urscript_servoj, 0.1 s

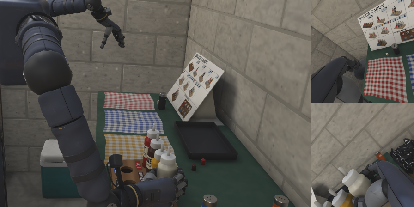R joints 59 91 -128 78 -114 -73 -78, 376 -538 139, 57 82 -10, 82 -56 9, 40, tips 15 15 124, 22 70 125, 4 70 125, -13 71 122, -28 68 109. L joints 63 88 -47 132 67 -85 63, 431 375 302, 0 0 -100, -94 -34 0, 96, tips 15 12 123, 21 -106 124, 4 -106 125, -13 -107 122, -28 -104 102. Torso joints 790. Base. Camera 33 -1267 605, 35 88 -33, 94 -34 9
servoj([1.0351, 1.5823, -2.2398, 1.3649, -1.9933, -1.2826, -1.3677]) # right
rq_move(148) # right
set_thumb([0.015, 0.015, 0.124]) # right
set_index([0.022, 0.070, 0.125]) # right
set_middle([0.004, 0.070, 0.125]) # right
set_ring([-0.013, 0.071, 0.122]) # right
set_little([-0.028, 0.068, 0.109]) # right
servoj([1.0923, 1.5398, -0.8265, 2.3113, 1.1654, -1.4789, 1.0962]) # left
rq_move(0) # left
set_thumb([0.015, 0.012, 0.123]) # left
set_index([0.021, -0.106, 0.124]) # left
set_middle([0.004, -0.106, 0.125]) # left
set_ring([-0.013, -0.107, 0.122]) # left
set_little([-0.028, -0.104, 0.102]) # left
set_torso([0.790])
set_base([0.000, 0.000, 0.0000])

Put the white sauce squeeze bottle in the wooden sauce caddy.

servoj([1.0147, 1.5524, -2.2540, 1.3385, -1.9656, -1.3097, -1.3774]) # right
rq_move(188) # right
set_thumb([0.014, 0.046, 0.116]) # right
set_index([0.021, 0.056, 0.121]) # right
set_middle([0.004, 0.061, 0.122]) # right
set_ring([-0.013, 0.067, 0.121]) # right
set_little([-0.027, 0.065, 0.109]) # right
servoj([1.0917, 1.5418, -0.8269, 2.3115, 1.1659, -1.4767, 1.0958]) # left
set_base([0.000, 0.000, 0.0002])
